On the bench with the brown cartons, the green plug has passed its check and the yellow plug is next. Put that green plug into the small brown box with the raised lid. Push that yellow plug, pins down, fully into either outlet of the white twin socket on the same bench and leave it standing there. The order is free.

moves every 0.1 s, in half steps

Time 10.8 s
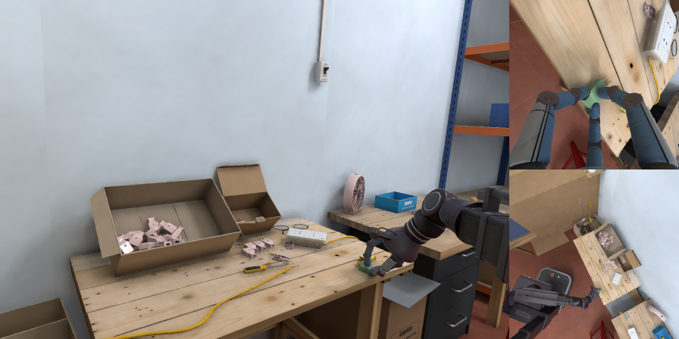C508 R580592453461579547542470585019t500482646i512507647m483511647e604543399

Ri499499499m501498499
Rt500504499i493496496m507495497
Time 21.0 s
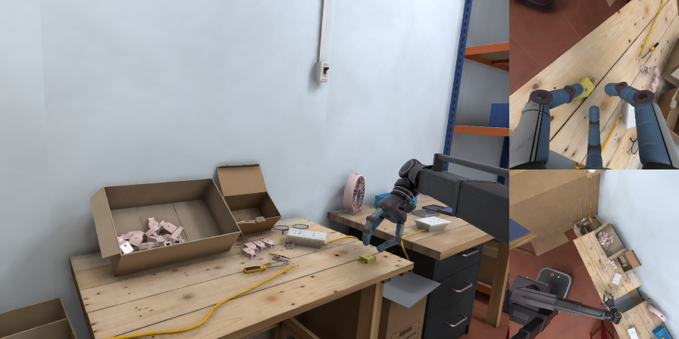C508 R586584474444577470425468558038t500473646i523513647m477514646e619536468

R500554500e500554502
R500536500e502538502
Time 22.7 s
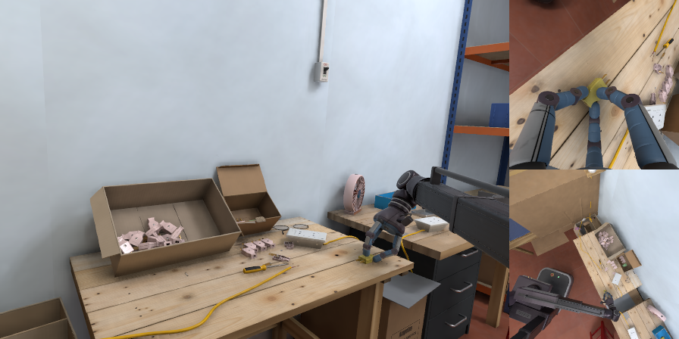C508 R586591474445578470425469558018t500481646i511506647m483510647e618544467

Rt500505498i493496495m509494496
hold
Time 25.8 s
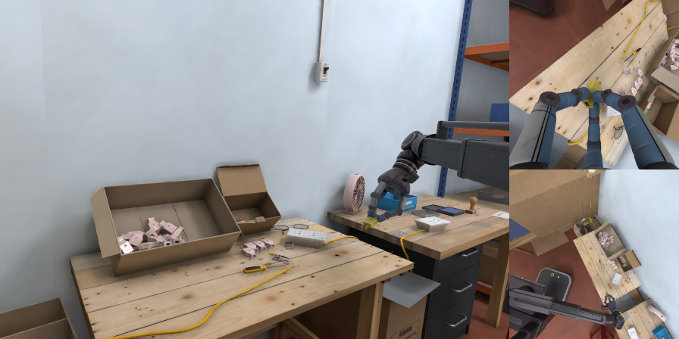C508 R586562474445578470424469558009t500484645i504503644m485509646e618514467

hold
hold
hold
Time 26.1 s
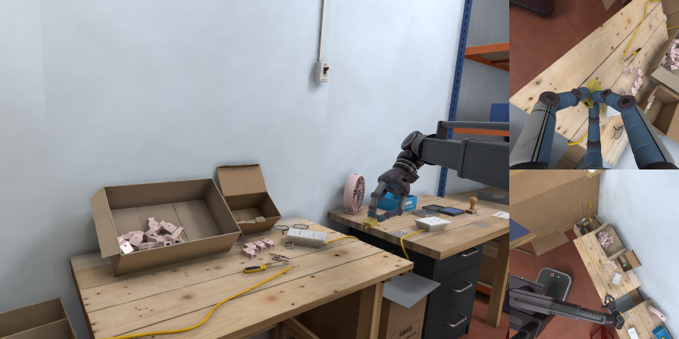C508 R586562474445578470424469558009t500484645i503502644m485509646e618514467

R496502501506508503500
R489504505512520504500
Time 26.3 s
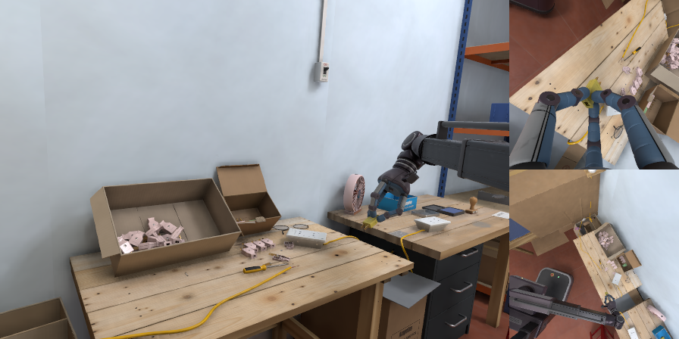C508 R586562474445578471425469558009t500484645i503502644m485509646e618514467

R477508509526540504500
R464508513536556499500
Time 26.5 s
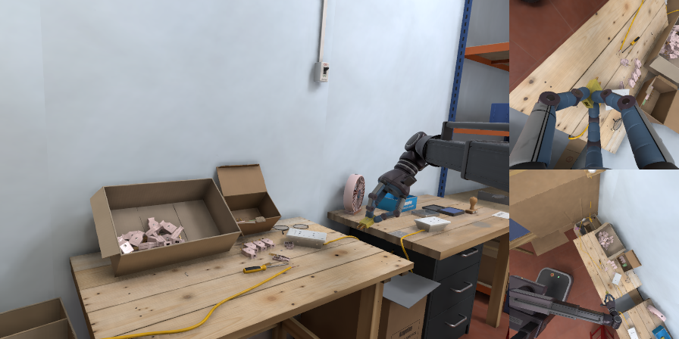C508 R584563476441579485433463564009t500484645i504502644m485509646e618515462

R453510516547566492500
R447510521553568483500
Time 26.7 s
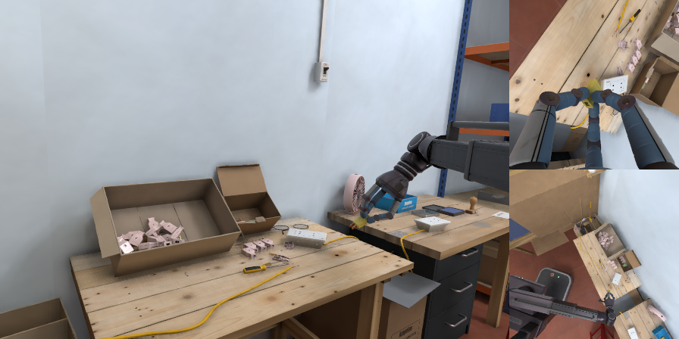C508 R580564478442581507445455571009t500484645i504502644m485509646e615514452

R442514524554560471500
R438512526554548457500
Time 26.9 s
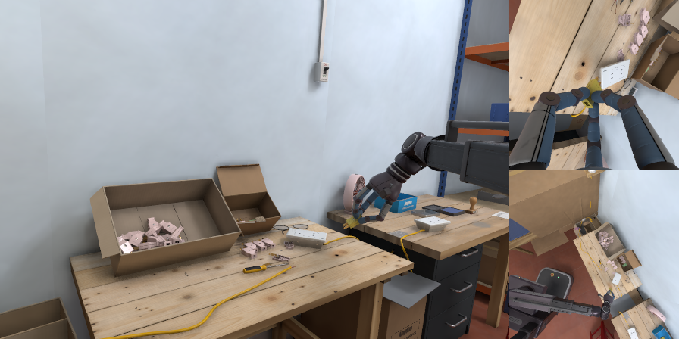C508 R575566480453583529454449572009t500484645i504502644m485509646e607514440

R436512527548530442500
R435508529538516432500
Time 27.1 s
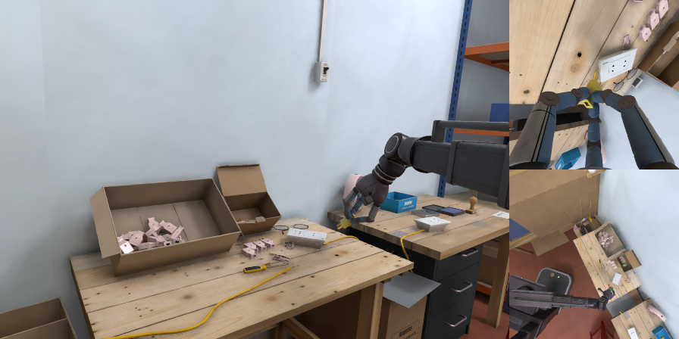C508 R571567483470585543451447569009t500484645i503502644m485509646e595515432

R435508531522508426500
R435508533508506424500
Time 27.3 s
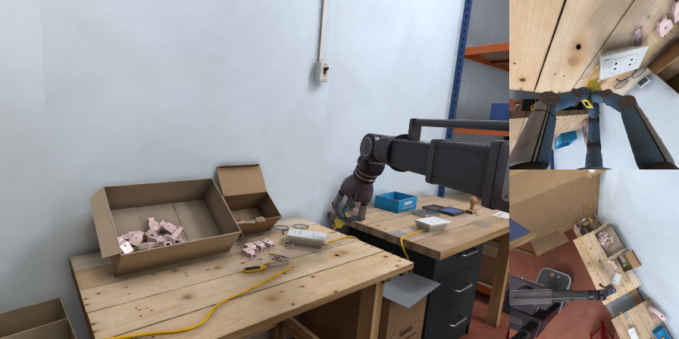C508 R566568486490587549442455568009t500484645i503502644m485509646e581514431

R437508534492512428500
R439508534480520437500
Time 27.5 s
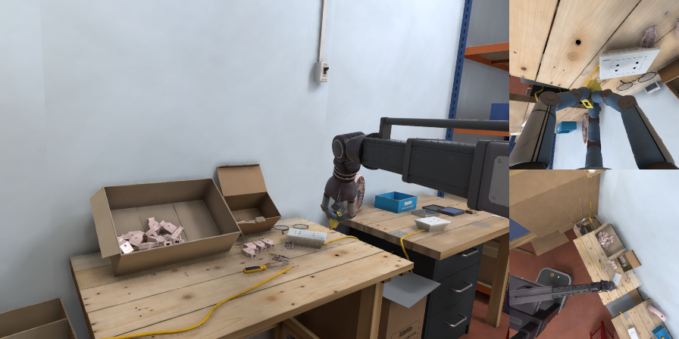C508 R561569489509588546436470571009t500484645i504502644m485509646e566514434

R441508534471532450500
R443506535465540461500
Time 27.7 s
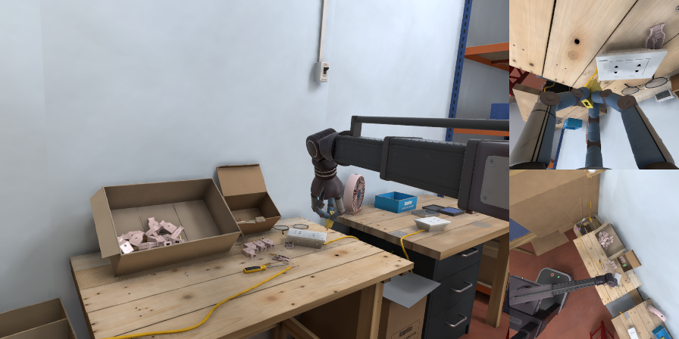C508 R557569491526589537440485578009t500484645i503502644m485509646e552514442

R449508533461546472500
R453506532462548483500
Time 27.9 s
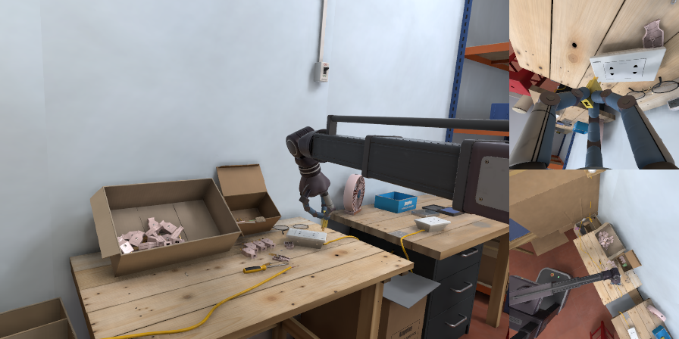C508 R553570494537590523450499587009t500484645i503502644m485509646e541514453

R460504527465546491500
R465504521470540498500
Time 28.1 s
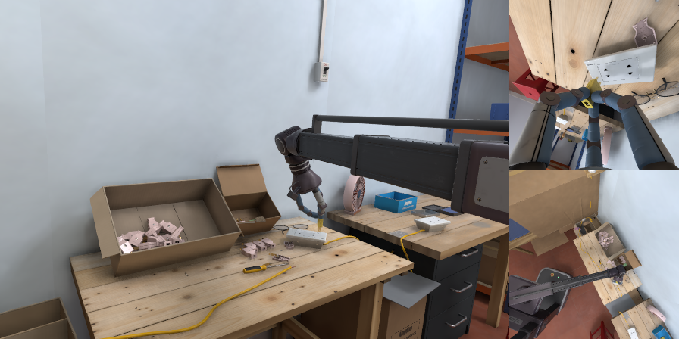C508 R550570495541590512460506591009t500484645i503502644m485509646e534514465

R475502517478530501500
R484502512486520502500
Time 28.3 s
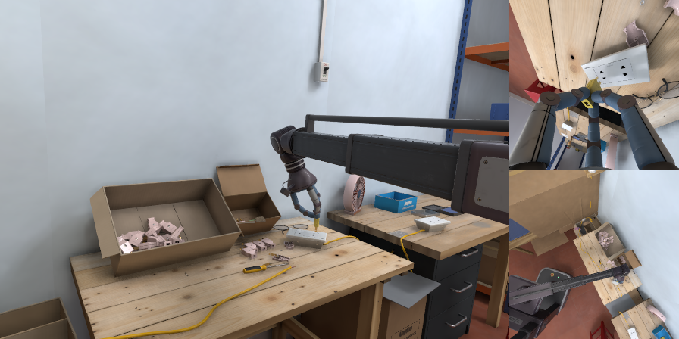C508 R548571497541591499471514595009t500484645i503502644m485509646e532514473

R491500507492512503500
hold
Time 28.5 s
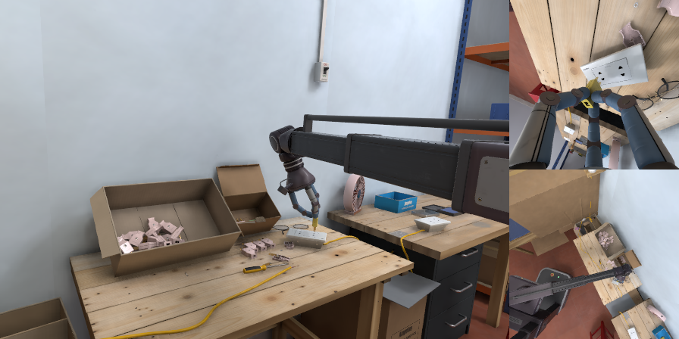C508 R547571497541591495474516595009t500484645i503502644m485509646e531514476

hold
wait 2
R500500502500502500500
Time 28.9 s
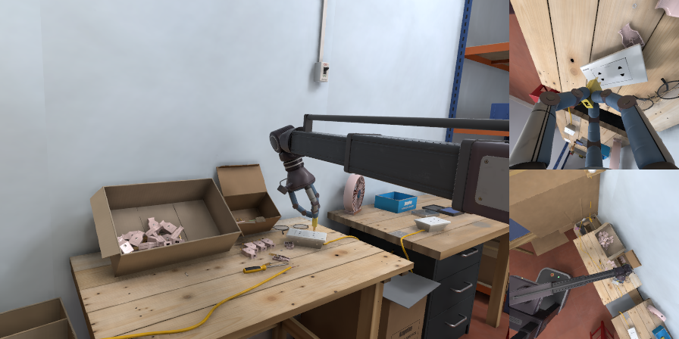C508 R547571497540591495474517595009t500484645i503502644m485509646e531514477

R497500504500504500500
hold
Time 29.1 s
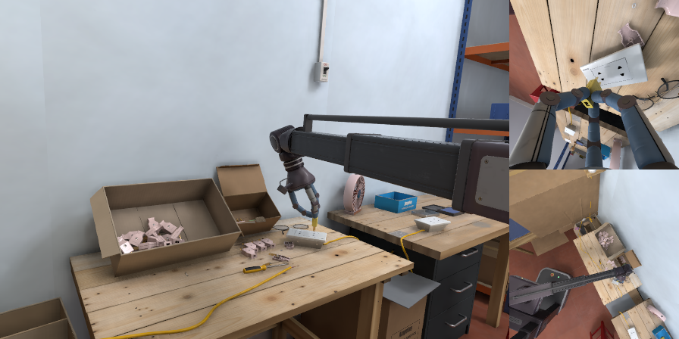C508 R547571497540591495475517595009t500484645i503502644m485509646e531514478

hold
hold
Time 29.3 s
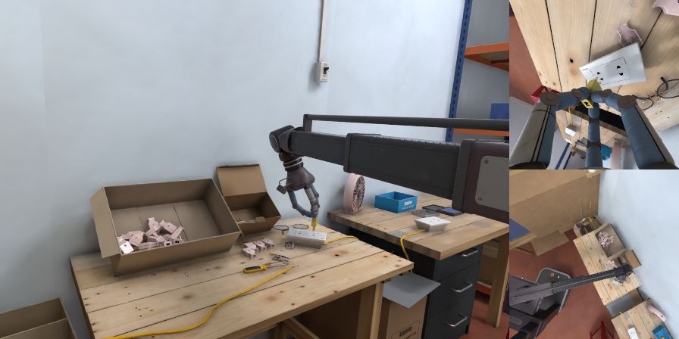C508 R546571498540591494476517596009t500484645i503502644m485509646e531514478

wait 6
R502500498
R505500497
R502500498
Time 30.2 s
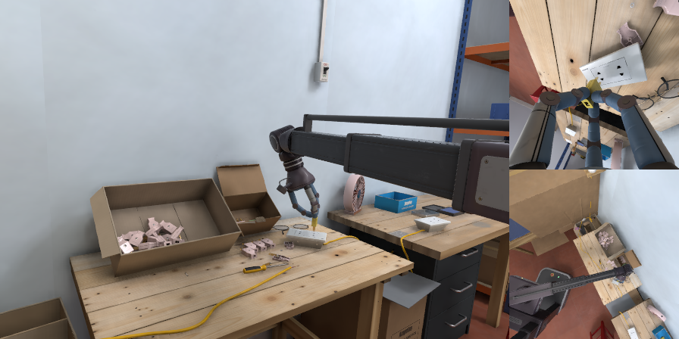C508 R547571498540591494476517596009t500484645i503502644m485509646e531514478

R500500502
hold
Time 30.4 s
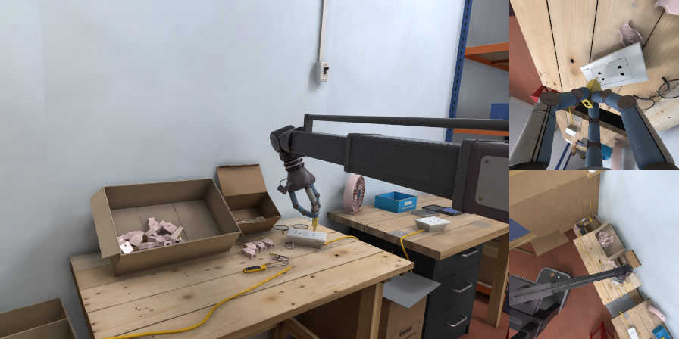C508 R547571498540591494476517596009t500484645i503502644m485509646e531514478

hold
hold
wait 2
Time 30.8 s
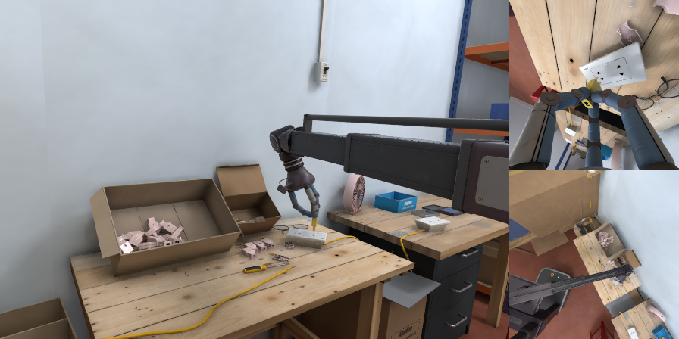C508 R547571498540591494476517596009t500484645i503502644m485509646e531514478

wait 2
R500504500
R500514500e500514500
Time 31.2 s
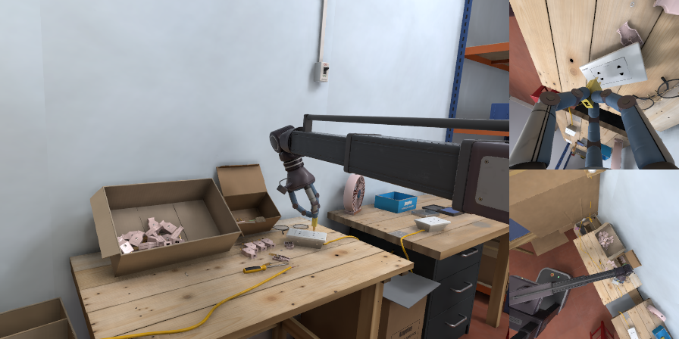C508 R547571498540591494476517596009t500484645i503502644m485509646e531514478

R500524500e500526500
R500526500e500528500
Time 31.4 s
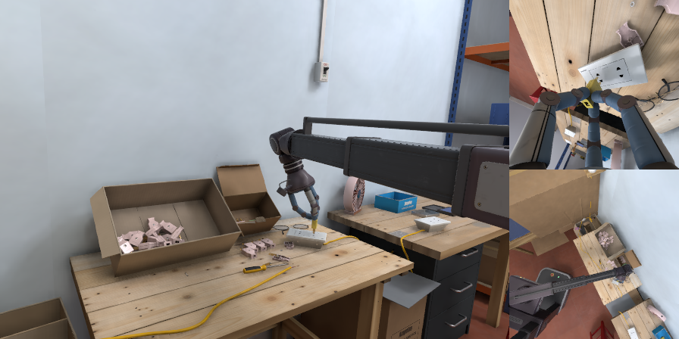C508 R547573498540591494476517596009t500484645i503502644m485509646e531516478

R500518500
hold
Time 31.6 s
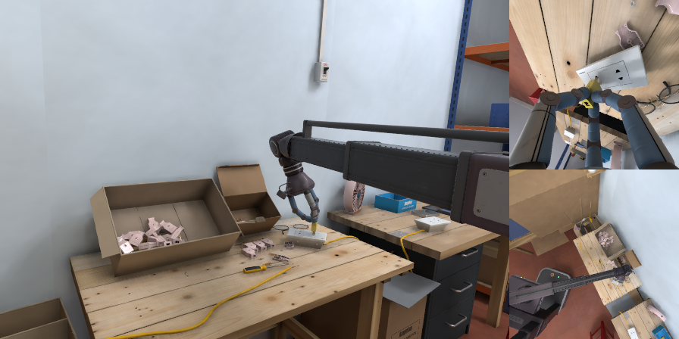C508 R547575498540591494476517596009t500484645i503502644m485509646e531518478

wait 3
R500502500
R500506500
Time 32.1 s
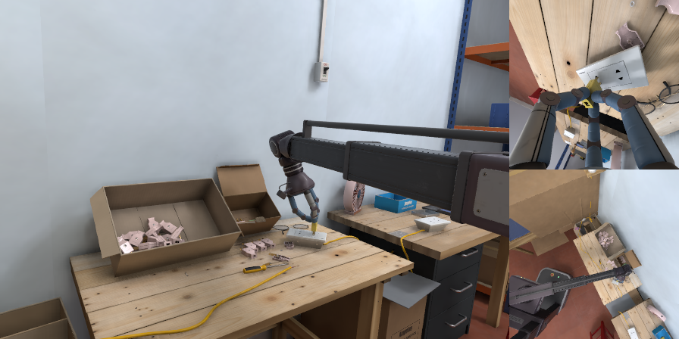C508 R547574498540591494476517596009t500484645i503502644m485509646e531518478

R500508500
R500510500
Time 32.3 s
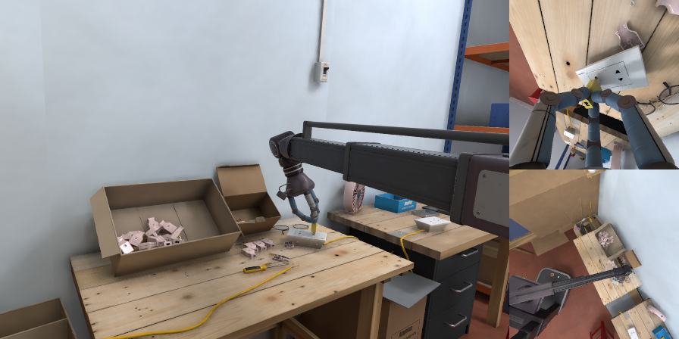C508 R547575498540591494476517596009t500484645i503502644m485509646e531519478

R500510500
R500510500
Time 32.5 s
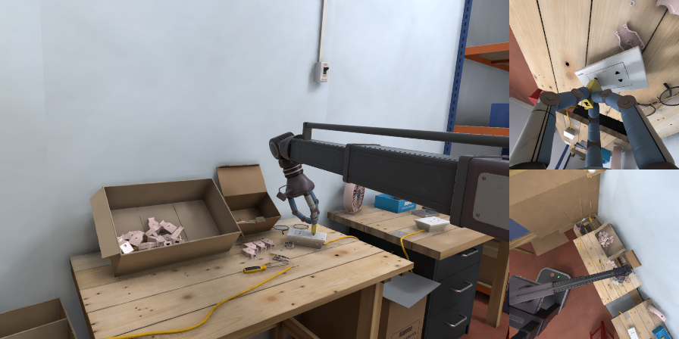C508 R547576498540591494476517596009t500484645i503502644m485509646e531520478

R500510500
R500510500
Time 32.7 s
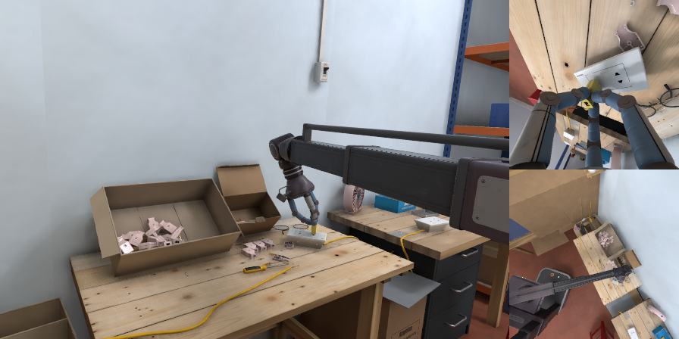C508 R547577498540591494476517596009t500484645i503502644m485508646e531521478

R500510500
R500510500
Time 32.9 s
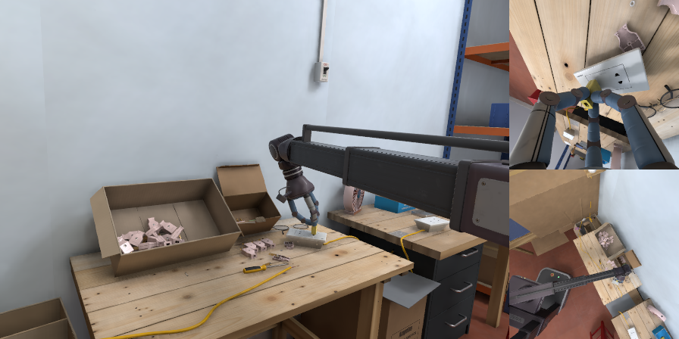C508 R547577498541591494476517596009t500483645i503501643m484508646e531521478

Ri499500499
R500508500t500508497
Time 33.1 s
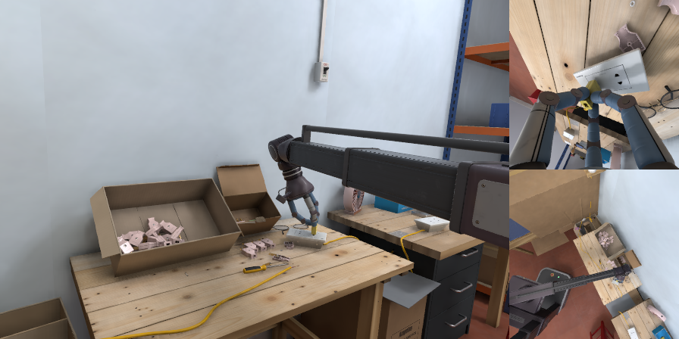C508 R547577498541591494476517596010t500483645i503501643m483508646e530522478

hold
hold
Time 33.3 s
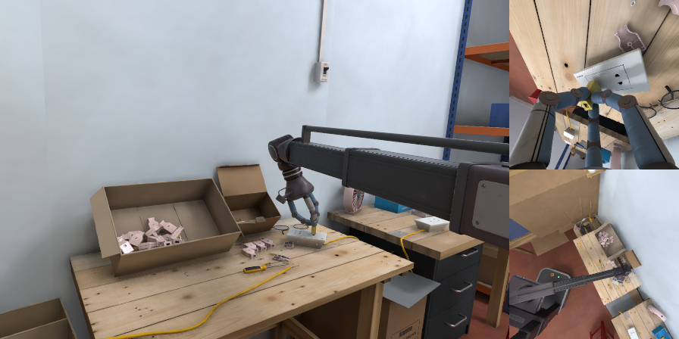C508 R547577498541591494476517596010t500483645i503502643m483509646e530522478

hold
Rt500504498i501501501m503498499
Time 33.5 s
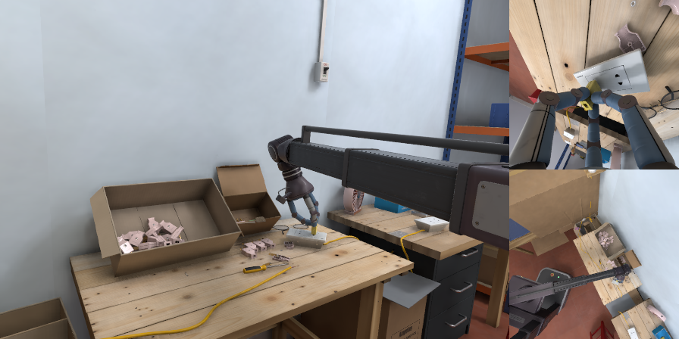C508 R547578498541591494476517596010t500483645i503502642m483509646e530522478

Rt500496498i504502500m497502499
hold
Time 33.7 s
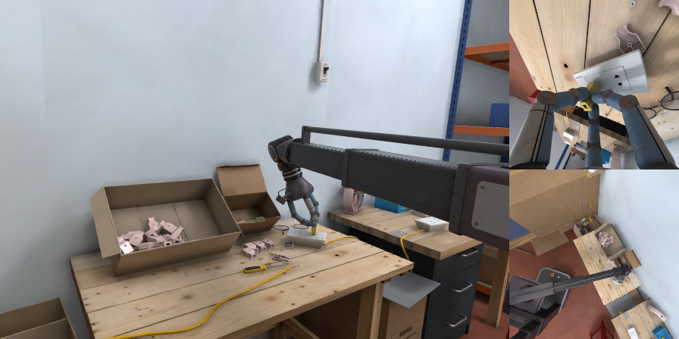C508 R546578498541591494476517596014t500481643i504503643m481510646e530522478

Rt500495499i504502500m496502499
Rt500494500i505503502m496502499
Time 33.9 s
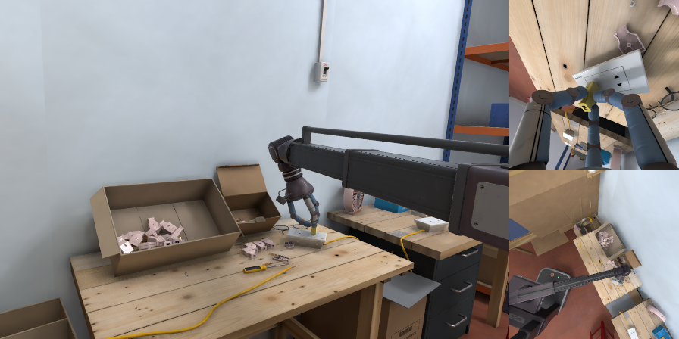C508 R547578498540591494476517596019t500479643i507504643m479511645e531522478

Rt500492501i506504503m495503500
Rt500490503i505503503m494504501
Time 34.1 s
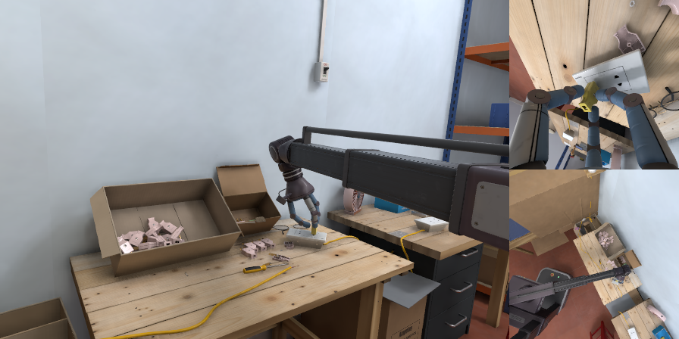C508 R547578498540591494476517596028t500473643i510507645m476513645e531522478

Rt500493503i504502502m495504501
hold
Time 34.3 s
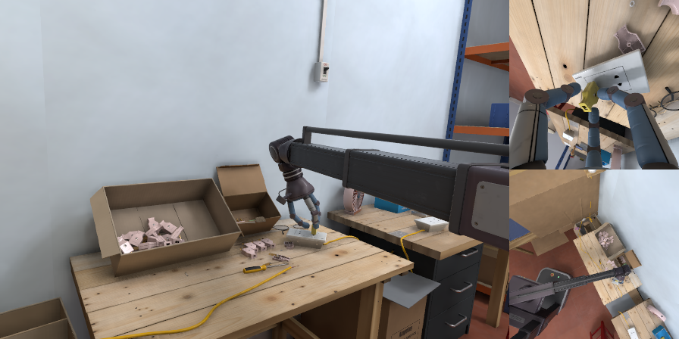C508 R547578498540591494476517596034t500469645i512508646m474515646e531522478

Rt500499501m498501501
Ri501500501
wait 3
R500496500
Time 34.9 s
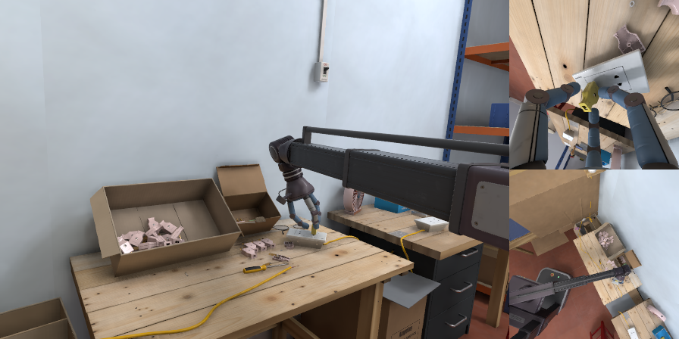C508 R547578498540591494476517596037t500468646i513508647m472516647e531522478

R500484500e500484500
R500466500e500466500
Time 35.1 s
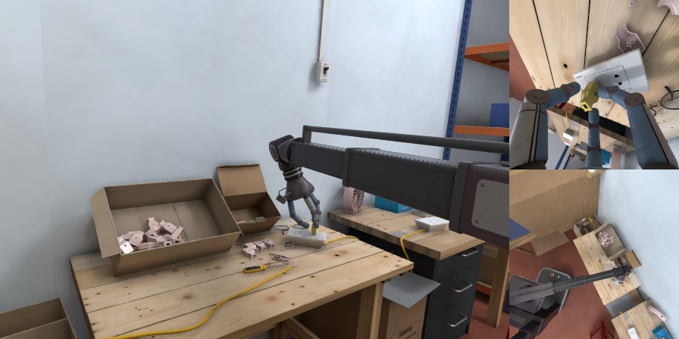C508 R547577498540591494476517596037t500468646i513508647m472516647e531522478

R500446500e496452501
R500432500e494444501
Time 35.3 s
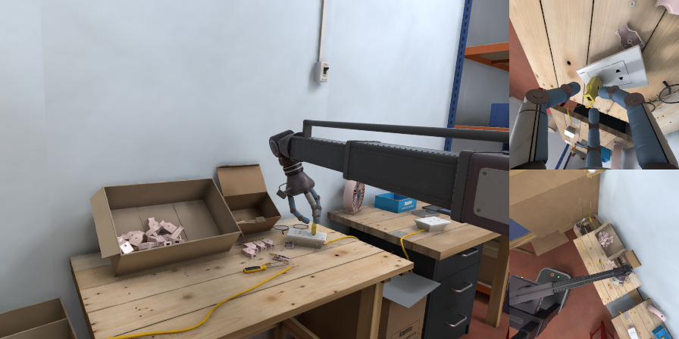C508 R547573498541591494476517596037t500468646i513508647m472516647e531518478

R500428500e492442501
R500430500e494442501
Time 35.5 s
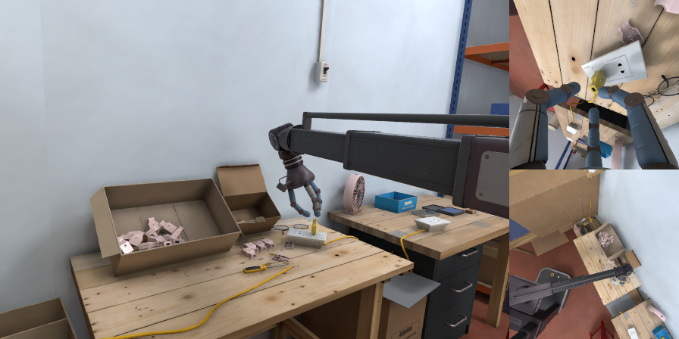C508 R547567498542591494476517596037t500468646i513508647m472516647e530513478

R500430500e496442501
R500434500e498442500
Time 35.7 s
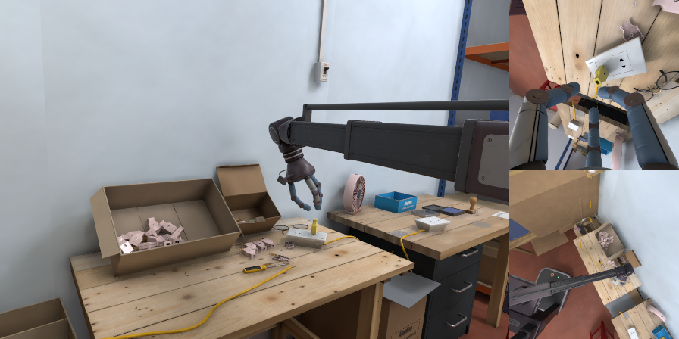C508 R547562498542591494476517596037t500468646i513508647m472516647e530508478

R500442500e504442501
R500458500e506454499
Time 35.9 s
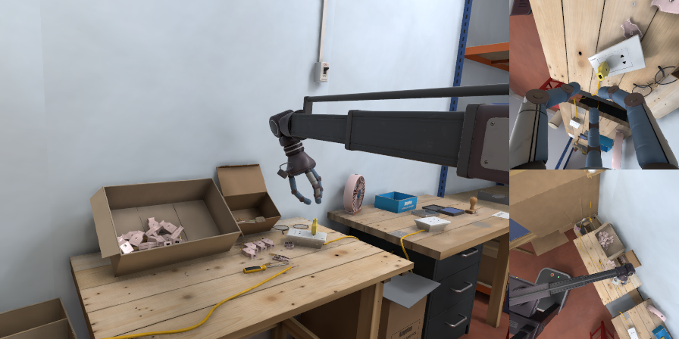C508 R547558498541591494476517596037t500468646i513508647m472516647e530503478

hold
hold
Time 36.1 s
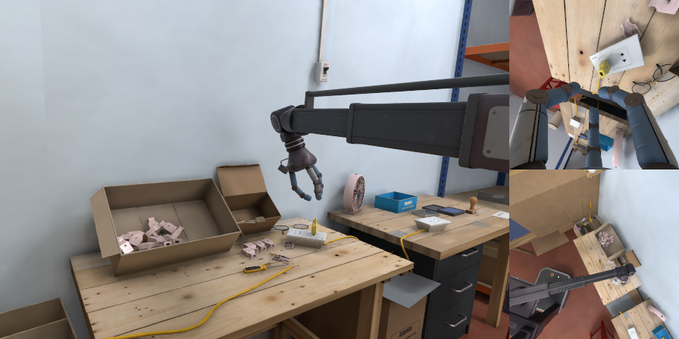C508 R547556498540591494476517596037t500468646i513508647m472516647e531500478

hold
hold
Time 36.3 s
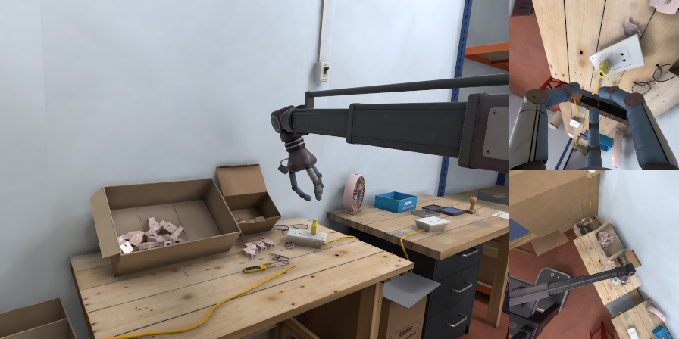C508 R547556498540591494476517596037t500468646i513508647m472516647e531500478

hold
hold
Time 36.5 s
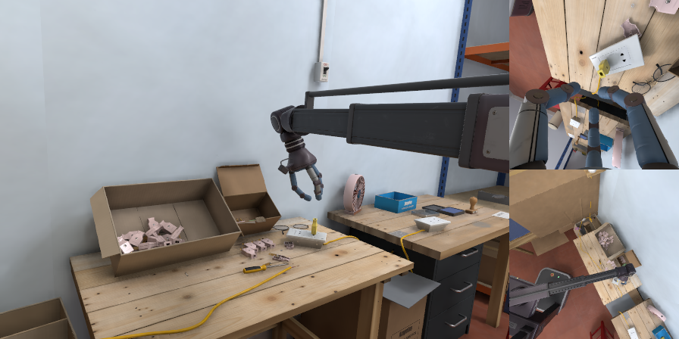C508 R547556498540591494476517596037t500468646i513508647m472516647e531500478

hold
hold
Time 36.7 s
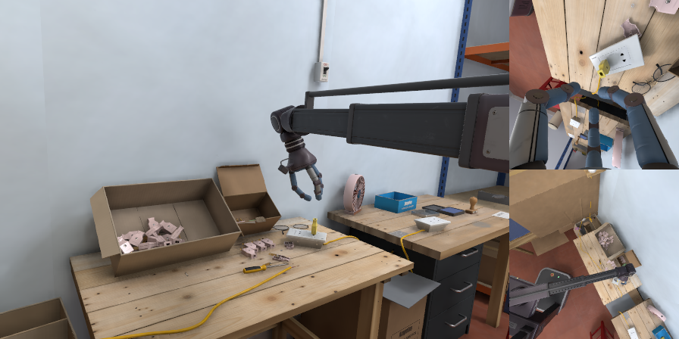C508 R547556498540591494476517596037t500468646i513508647m472516647e531500478

hold
hold
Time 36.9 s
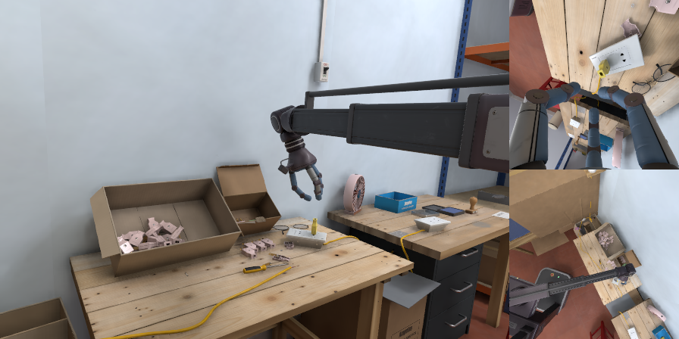C508 R547556498540591494476517596037t500468646i513508647m472516647e531500478

done
